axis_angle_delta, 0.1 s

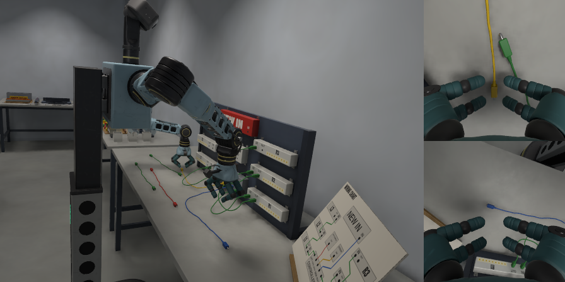R 288 -402 174, 2 1 -100, -30 95 0, 24, tips 19 -20 109, 19 20 109, -19 20 109, -19 -20 109. L 435 356 27, 0 3 -100, -96 27 0, 24, tips 19 20 109, 19 -20 109, -19 -20 109, -19 20 109. Base. Camera -184 -1214 589, 44 87 -22, 90 -43 9

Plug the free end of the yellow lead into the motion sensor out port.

right position: 0.0 0.0 0.0; gripper: 2.4; thumb: 0.0 -0.1 0.0; index: 0.0 0.0 0.0; middle: 0.0 0.0 0.0; ring: 0.0 0.0 0.0
left position: 0.1 0.1 -2.3; rotation: 0.74 -0.62 -0.27 0.1; gripper: 2.4; thumb: 0.0 0.0 0.0; index: 0.0 0.0 0.0; middle: 0.0 -0.1 0.0; ring: 0.0 0.1 0.0
base: 0.0 0.0 0.0
